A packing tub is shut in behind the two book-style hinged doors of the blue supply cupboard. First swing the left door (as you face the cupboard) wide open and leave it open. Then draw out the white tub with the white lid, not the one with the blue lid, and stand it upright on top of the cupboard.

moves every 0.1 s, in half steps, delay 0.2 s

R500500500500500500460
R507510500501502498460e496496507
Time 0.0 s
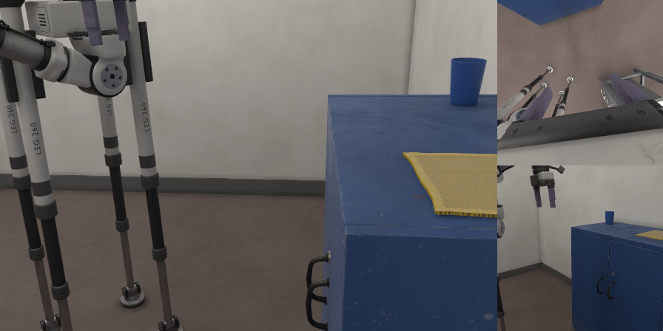C520 R434521482506600495482496402110e354508492

R516526501500504496460e489488517
R531548500498506492460e487496513
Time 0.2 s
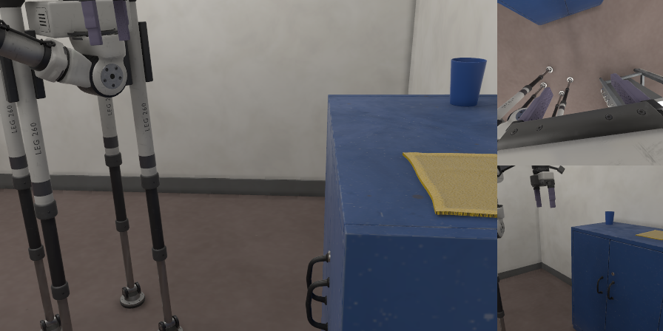C520 R434521482506600495482497402109e354508492

R545566500497506489463e492512497
R555582499500508486500
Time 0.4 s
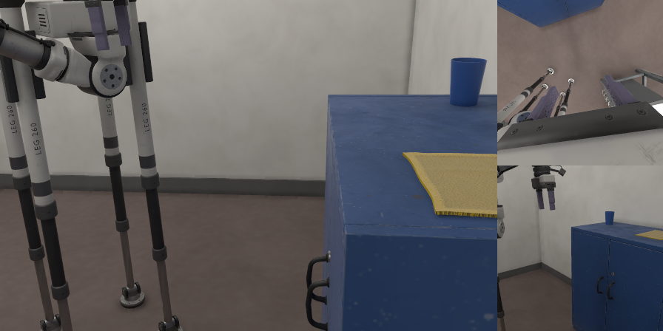C520 R436524482508600495481497402080e353507493

R562592499498508485500e505544470
R564594500497508482500e512556462
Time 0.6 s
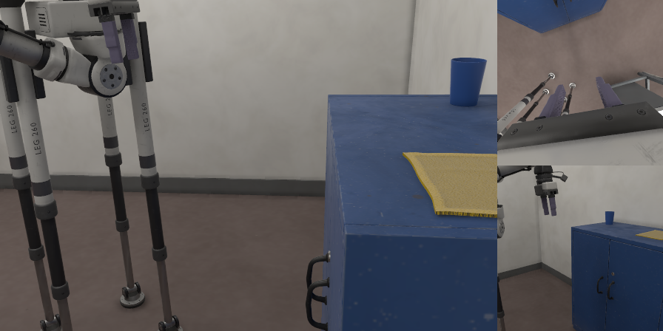C520 R441531482512599494478497402052e352508493

R564596500497506482500e513558464
R564594500498504480500
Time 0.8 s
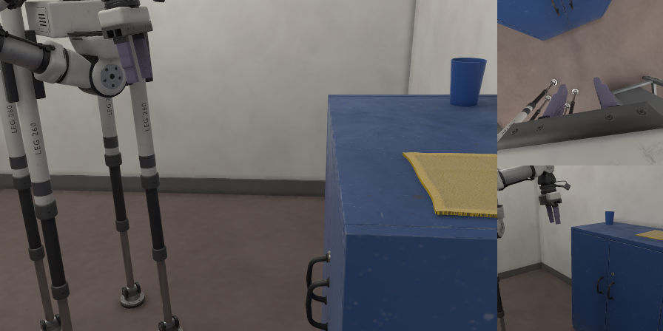C520 R448541482517598493475497403050e353512491

R564594500497502482500
R564594500497502482500
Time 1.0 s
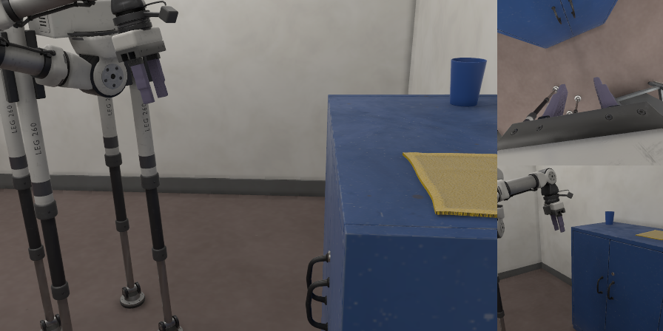C520 R454551482523597492473498404050e354518487

R565594498497500479500
R564594500497498479500
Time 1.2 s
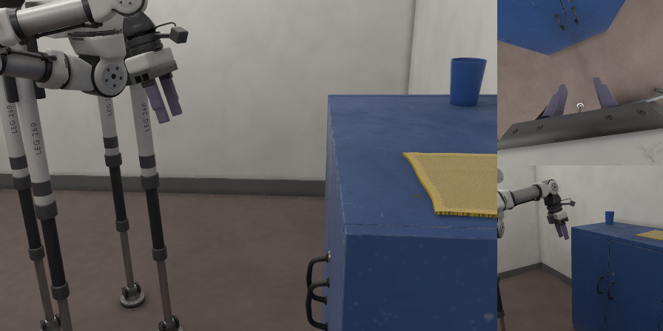C520 R461560482529595491472499404050e356523484

R564594500497496479500
R564596500495496478500
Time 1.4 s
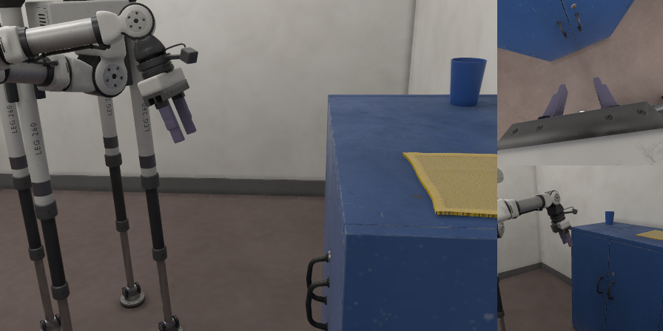C520 R467570482535593490472500404050e357528481

R561594500495496478500
R560594502493496477500
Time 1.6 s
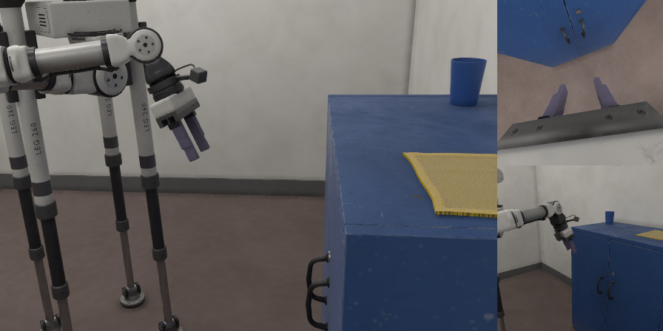C520 R474580482542590490474501403050e360534478

R561594500494494475500
R561596500494494475500
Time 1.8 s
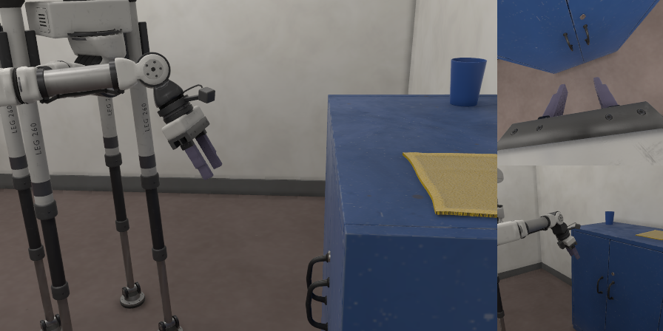C520 R480589483549587489475501403050e362541476

R561596500493494477500
R561596500493494477500
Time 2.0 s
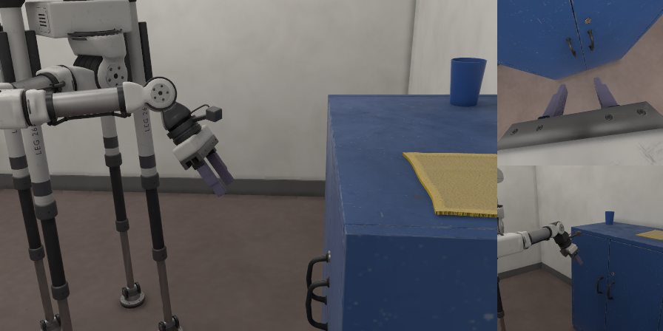C520 R486599483556582489478502403050e364549475

R562594499495494478500
R566592496496494481500
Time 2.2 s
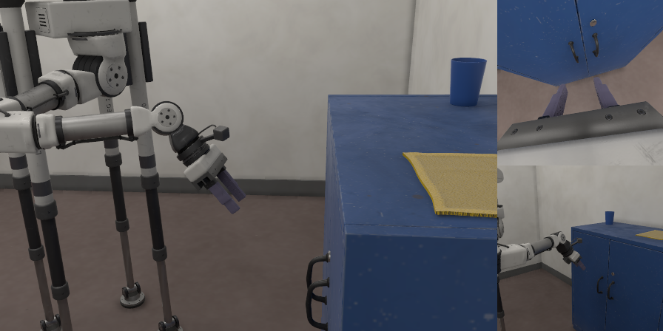C520 R493608483563577488480501402050e366559475

R569590496494494482500
R567584495495496485500
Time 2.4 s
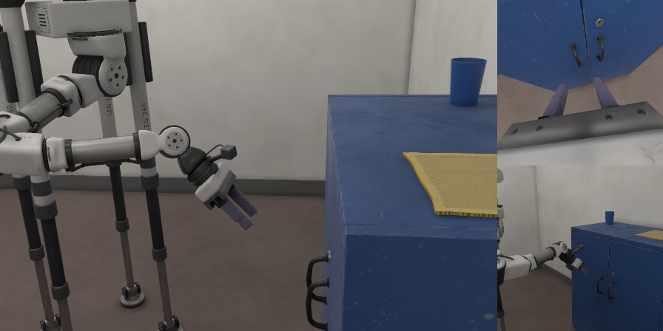C520 R499618483569572489482501402050e369570476

R564576492497498489500
R555560492499498494500
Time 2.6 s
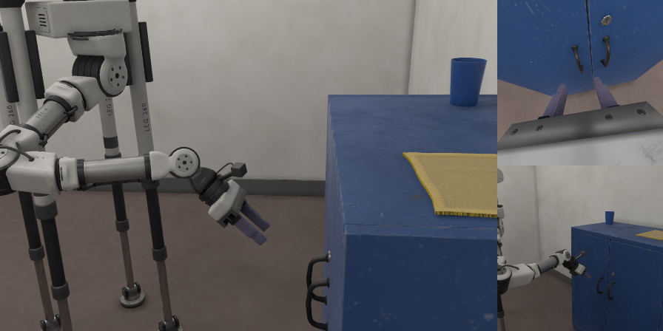C520 R506627483573568489485501401050e373579477

R540542492
R523522493498500499500
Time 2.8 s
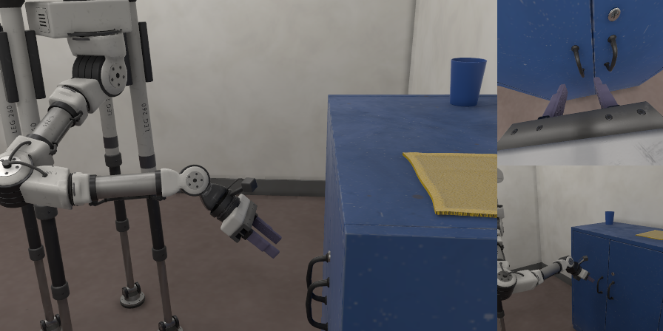C520 R513634483575565489486501401050e377586479

R509508496
hold
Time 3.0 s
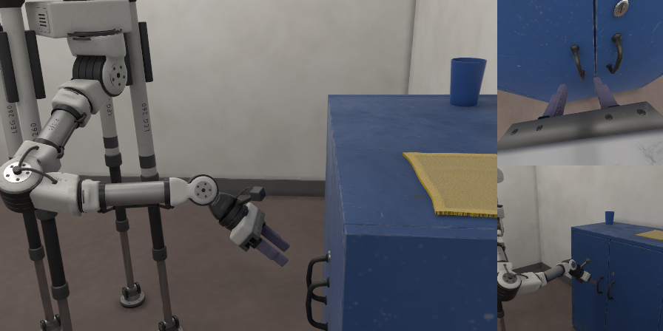C520 R516638482575565490486501401050e382590479

R500500500
hold
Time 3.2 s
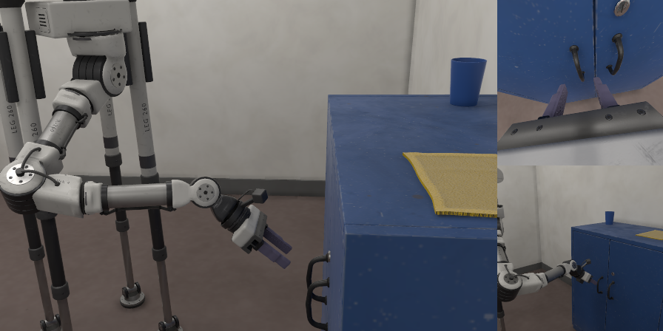C520 R517638482576565489486500401050e383591479

R503502499
R511512497500498500500
R522522495500496500500
R532532494500494500500
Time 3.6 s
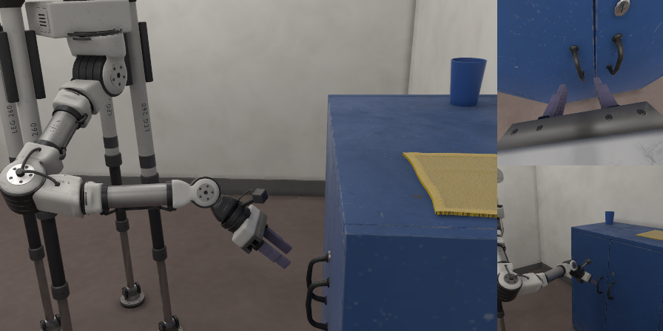C520 R517638482576565489486500401050e383591479

R535534493500494500500
R536536494
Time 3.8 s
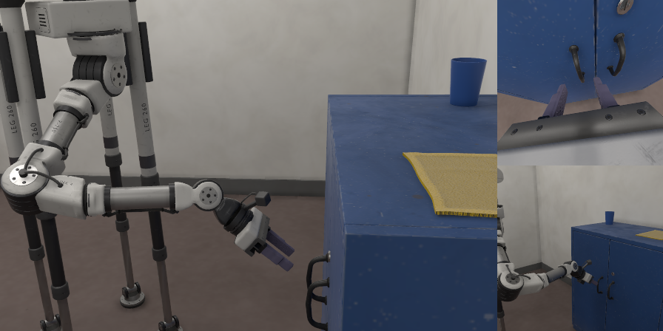C520 R519640482576565490487500401050e385591479

R536536494498496499500e540506497
R538536495
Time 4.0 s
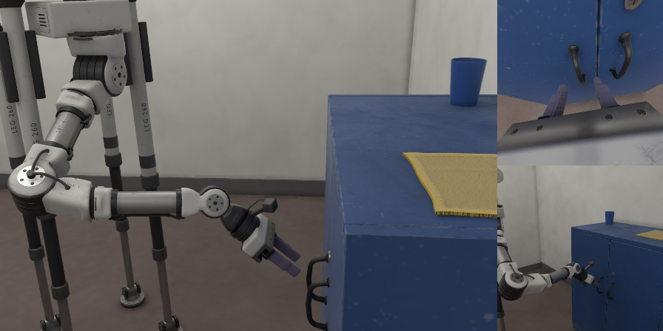C520 R523644481576565492489500401050e389592478

R536534494500498500500
R530526497
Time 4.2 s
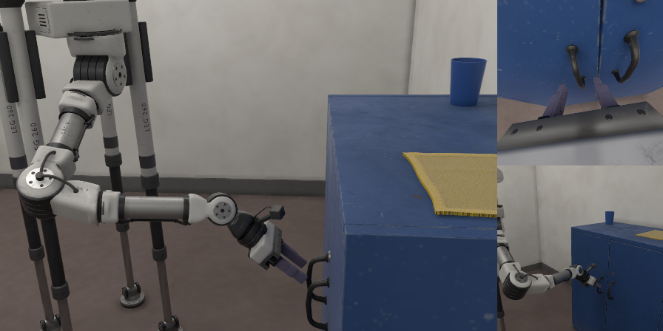C520 R526648480576564493491500400050e393593478

R520516498
R510508499
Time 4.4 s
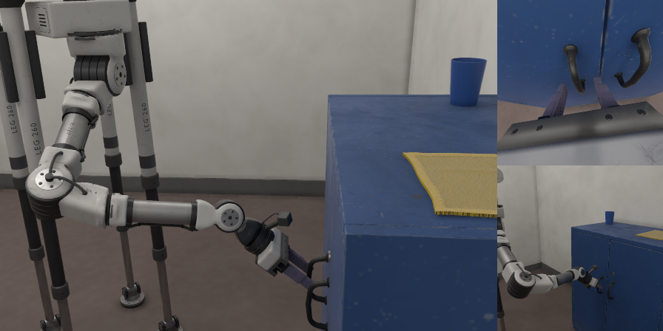C520 R530651480576564493492500400050e397593478

hold
hold
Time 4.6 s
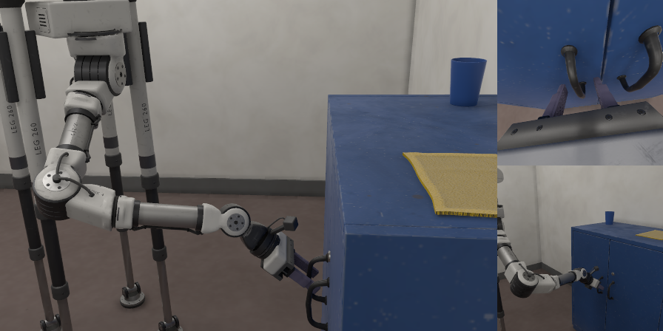C520 R533653480576565494492500400050e400594478

R499500502500500500460
R499500502500500500460
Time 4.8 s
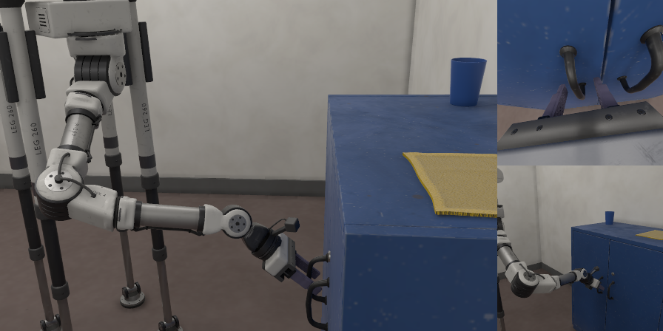C520 R533654480576565494492500400050e400594478

R500500500500500500460
R500500500500500500460
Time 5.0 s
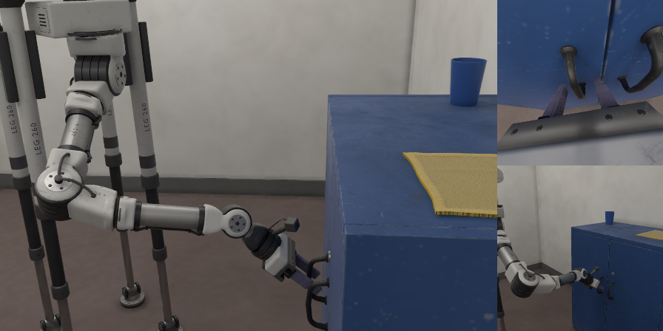C520 R533654480576564494492500400048e400594478

hold
hold
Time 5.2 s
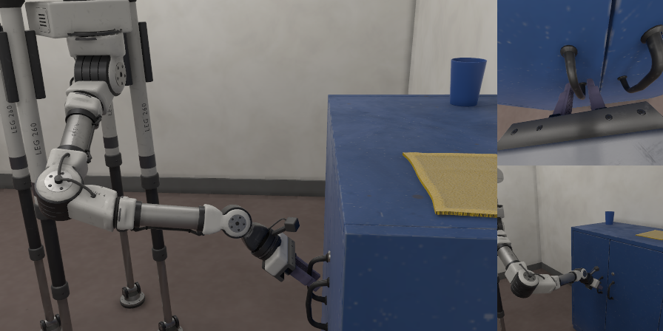C520 R533654480576564494492500400019e400594479

R499500497
hold
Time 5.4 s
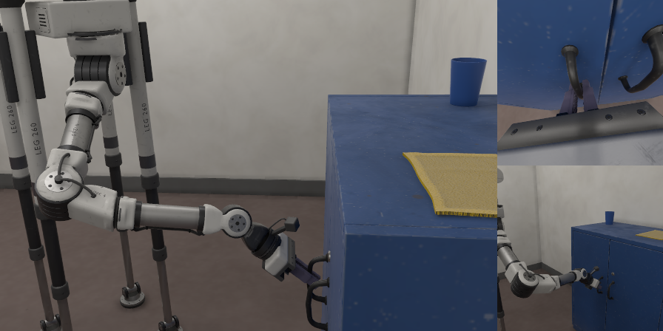C520 R533654480576564494492500400011e400594479

hold
R497500498
R491500499
R480500502
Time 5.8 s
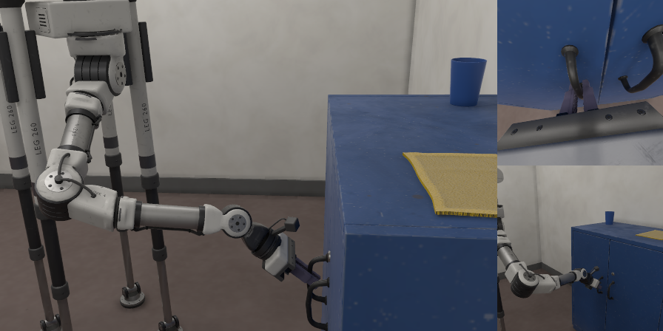C520 R533654480576564494492500400011e400594479

R468500506500498500500
R454500514499496502500
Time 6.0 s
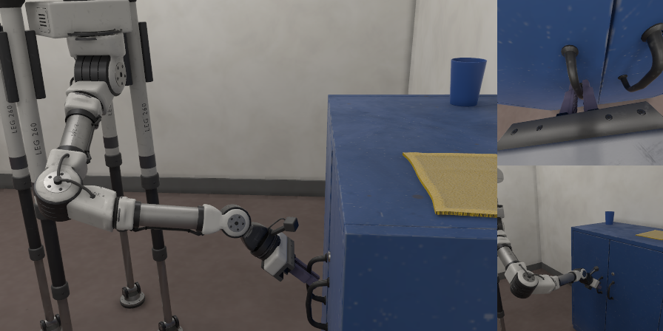C520 R532654480576564493491500400011e400595479

R441502520499496502500
R430502529499494502500e435490506
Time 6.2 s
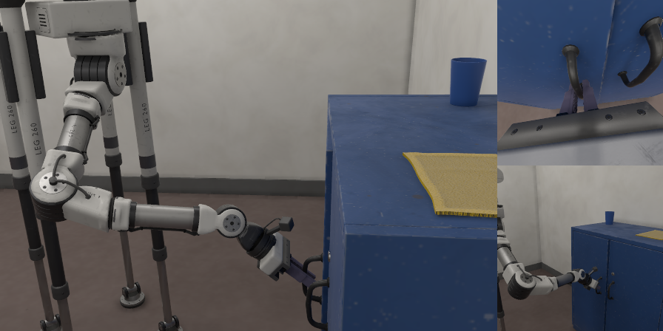C520 R529654481577564494492501400011e397595479

R423502537e428488509
R420502545496492502500e428488514
